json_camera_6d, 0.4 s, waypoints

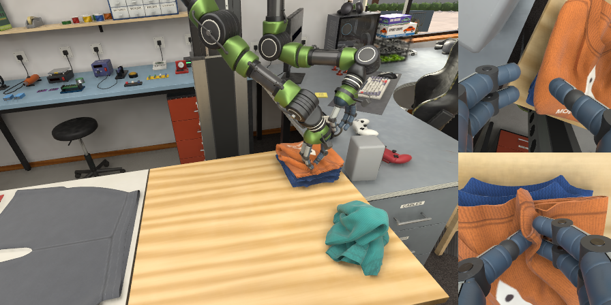R 291 37 928, 1 84 54, -97 15 -21, 0, tips 0 -10 147, 12 7 149, -12 6 148. L 400 -94 959, 2 85 53, -86 28 -42, 26, tips 0 22 146, 12 -21 147, -12 -21 146. Base. Camera 632, -7 -83 -55
{"right": {"position": [0.291, 0.037, 0.928], "rotation": [0.256, 0.515, -0.818, -0.967, 0.149, -0.208], "gripper": 0.000, "thumb": [0.000, -0.010, 0.147], "index": [0.012, 0.007, 0.149], "middle": [-0.012, 0.006, 0.148]}, "left": {"position": [0.400, -0.094, 0.959], "rotation": [0.507, 0.443, -0.739, -0.862, 0.285, -0.420], "gripper": 0.026, "thumb": [0.000, 0.022, 0.146], "index": [0.012, -0.021, 0.147], "middle": [-0.012, -0.021, 0.146]}, "base": [0.000, 0.000, 0.000]}

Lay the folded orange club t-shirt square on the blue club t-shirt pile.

{"right": {"position": [0.289, 0.034, 0.927], "rotation": [0.255, 0.515, -0.818, -0.967, 0.149, -0.208], "gripper": 0.000, "thumb": [0.000, 0.011, 0.137], "index": [0.012, -0.008, 0.140], "middle": [-0.012, -0.008, 0.141]}, "left": {"position": [0.400, -0.094, 0.959], "rotation": [0.507, 0.443, -0.739, -0.862, 0.285, -0.420], "gripper": 0.026, "thumb": [0.000, 0.022, 0.146], "index": [0.012, -0.021, 0.146], "middle": [-0.012, -0.021, 0.146]}, "base": [0.000, 0.000, 0.001]}
